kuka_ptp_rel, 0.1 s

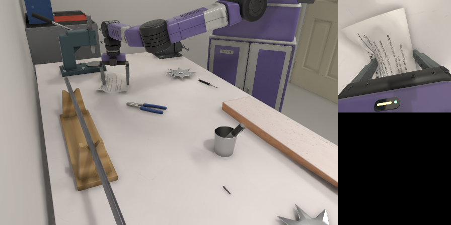R joints 45 75 91 82 -75 -87 29, 371 -580 15, 0 0 -100, -41 91 0, 106. Torso joints 385. Camera 1510 117 541, -83 -30 -47, -34 94 1

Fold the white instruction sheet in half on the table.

PTP_REL {A1 -0.40, A2 0.09, A3 -0.92, A4 1.46, A5 0.09, A6 -1.26, A7 -6.25}
GRIP(108.8)
